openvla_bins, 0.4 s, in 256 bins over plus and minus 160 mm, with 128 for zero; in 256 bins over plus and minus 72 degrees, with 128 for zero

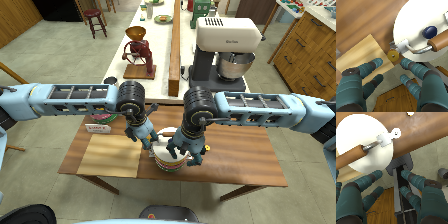R 54 140 469, -6 68 73, 89 37 -27, 34, tips 19 -25 131, 19 25 131, -19 25 131, -19 -25 131. L -91 102 530, 0 60 80, 80 48 -36, 33, tips 19 25 131, 19 -25 131, -19 -25 131, -19 25 131. Base. Head 4 53. Camera 683, 0 -60 -80

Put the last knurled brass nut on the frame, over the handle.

172 136 158 132 100 91 77 128 128 128 128 128 128 128 128 128 128 128 128 129 128 128 128 128 128 77 128 128 128 128 128 128 128 128 128 128 128 128 128 128 128 128 128
